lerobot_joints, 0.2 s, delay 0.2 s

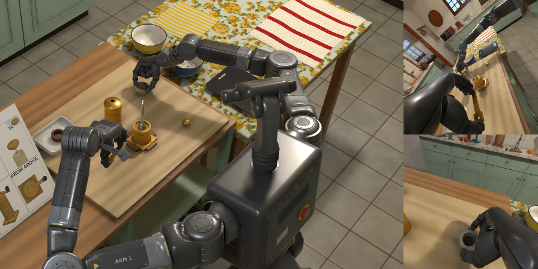R joints 87 50 -83 72 94 -42 26, 659 -274 41, 0 47 -88, 100 0 0, 23, tips 15 19 124, 15 72 125, 6 44 68, -9 40 60, -21 40 55. L joints 90 60 -52 117 113 -71 -13, 403 137 240, 6 -20 -98, -29 93 -21, 68, tips 15 -6 124, 24 -93 126, 6 -85 125, -10 -43 56, -22 -42 51. Torso joints 196. Base. Camera -418 1008 1571, 37 -58 -72, -78 -61 9
{"right_j1.pos": 87.2, "right_j2.pos": 50.3, "right_j3.pos": -83.4, "right_j4.pos": 72.0, "right_j5.pos": 94.5, "right_j6.pos": -42.2, "right_j7.pos": 25.7, "right_grip.pos": 24, "right_thumb_x.pos": 15.0, "right_thumb_y.pos": 19.3, "right_thumb_z.pos": 124.1, "right_index_x.pos": 15.4, "right_index_y.pos": 71.8, "right_index_z.pos": 125.2, "right_middle_x.pos": 6.2, "right_middle_y.pos": 43.6, "right_middle_z.pos": 67.9, "right_ring_x.pos": -9.4, "right_ring_y.pos": 39.9, "right_ring_z.pos": 60.5, "right_little_x.pos": -20.6, "right_little_y.pos": 39.5, "right_little_z.pos": 55.0, "left_j1.pos": 89.8, "left_j2.pos": 60.3, "left_j3.pos": -52.3, "left_j4.pos": 117.2, "left_j5.pos": 112.8, "left_j6.pos": -71.0, "left_j7.pos": -13.2, "left_grip.pos": 71, "left_thumb_x.pos": 15.1, "left_thumb_y.pos": -5.8, "left_thumb_z.pos": 124.3, "left_index_x.pos": 24.2, "left_index_y.pos": -93.3, "left_index_z.pos": 125.6, "left_middle_x.pos": 5.7, "left_middle_y.pos": -84.7, "left_middle_z.pos": 125.3, "left_ring_x.pos": -10.4, "left_ring_y.pos": -42.5, "left_ring_z.pos": 56.0, "left_little_x.pos": -21.9, "left_little_y.pos": -41.7, "left_little_z.pos": 50.6, "t1.pos": 196.3, "forward.pos": 0.0, "left.pos": 0.0, "turn_left.pos": 0.0}

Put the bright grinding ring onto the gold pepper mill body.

{"right_j1.pos": 96.9, "right_j2.pos": 51.7, "right_j3.pos": -83.3, "right_j4.pos": 76.7, "right_j5.pos": 93.9, "right_j6.pos": -51.0, "right_j7.pos": 32.2, "right_grip.pos": 9, "right_thumb_x.pos": 16.1, "right_thumb_y.pos": 34.6, "right_thumb_z.pos": 121.3, "right_index_x.pos": 16.3, "right_index_y.pos": 58.3, "right_index_z.pos": 122.4, "right_middle_x.pos": 6.2, "right_middle_y.pos": 43.6, "right_middle_z.pos": 64.0, "right_ring_x.pos": -10.4, "right_ring_y.pos": 40.8, "right_ring_z.pos": 57.5, "right_little_x.pos": -21.0, "right_little_y.pos": 40.6, "right_little_z.pos": 52.3, "left_j1.pos": 89.8, "left_j2.pos": 60.4, "left_j3.pos": -52.3, "left_j4.pos": 117.2, "left_j5.pos": 112.8, "left_j6.pos": -70.9, "left_j7.pos": -13.2, "left_grip.pos": 56, "left_thumb_x.pos": 16.3, "left_thumb_y.pos": -21.1, "left_thumb_z.pos": 124.1, "left_index_x.pos": 21.1, "left_index_y.pos": -80.5, "left_index_z.pos": 126.4, "left_middle_x.pos": 7.2, "left_middle_y.pos": -81.2, "left_middle_z.pos": 125.0, "left_ring_x.pos": -10.6, "left_ring_y.pos": -42.7, "left_ring_z.pos": 55.9, "left_little_x.pos": -21.2, "left_little_y.pos": -40.9, "left_little_z.pos": 51.0, "t1.pos": 196.7, "forward.pos": 0.1, "left.pos": -0.1, "turn_left.pos": 0.0}
